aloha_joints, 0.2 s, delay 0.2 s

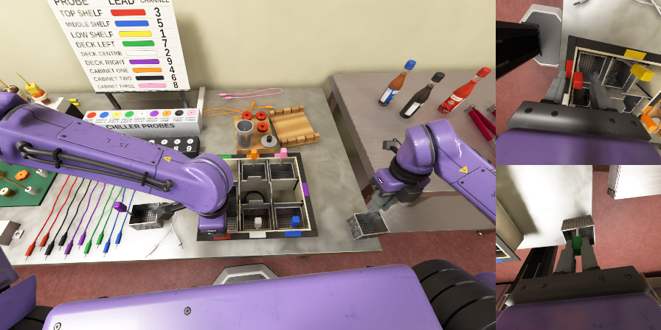R joints 133 109 49 138 33 142 -21, 280 -370 123, -20 0 -98, 2 -100 0, 16. L joints 126 26 65 138 -51 -73 26, 273 45 133, 0 -1 -100, 100 -6 0, 46. Torso joints 699. Base. Head -6 57. Camera 119 -7 622, 54 -5 -84, -10 -100 0
[2.206, 0.455, 1.142, 2.401, -0.884, -1.277, 0.462, 0.49, 2.329, 1.901, 0.861, 2.416, 0.582, 2.479, -0.372, 0.17, 0.699, 0.000, 0.000, 0.000, -0.100, 1.000]

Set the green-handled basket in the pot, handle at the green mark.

[2.240, 0.477, 1.168, 2.403, -0.820, -1.305, 0.446, 0.49, 2.327, 1.880, 0.923, 2.418, 0.594, 2.541, -0.400, 0.00, 0.699, 0.000, 0.000, 0.000, -0.101, 0.999]
